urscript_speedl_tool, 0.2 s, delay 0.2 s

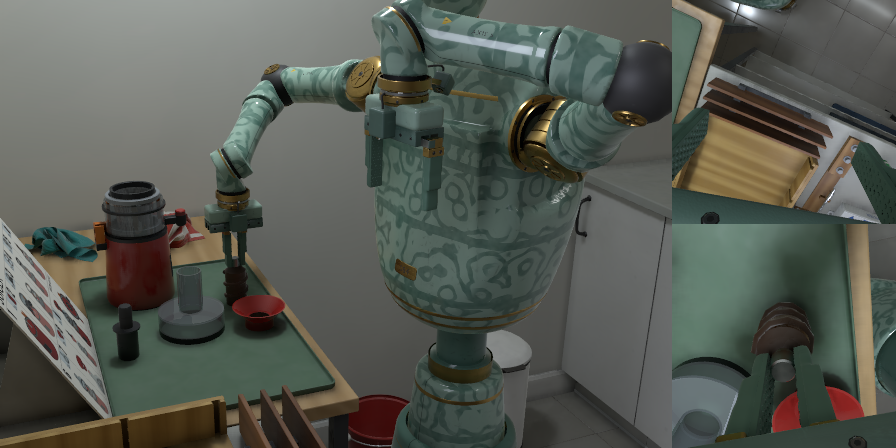R -206 671 1603, 0 100 0, 92 0 39, 17. L 90 341 1065, 0 100 0, 55 0 -84, 110. Base. Camera 775, 0 35 94, 100 -1 0

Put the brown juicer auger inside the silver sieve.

speedl(in_tool([0.003, -0.005, -0.087, 0.00, 0.00, 0.00]), a=5) # right
rq_move(255) # right
speedl(in_tool([0.000, 0.000, 0.000, 0.00, 0.00, 0.00]), a=5) # left
rq_move(0) # left
set_base([0.000, 0.000, 0.00])
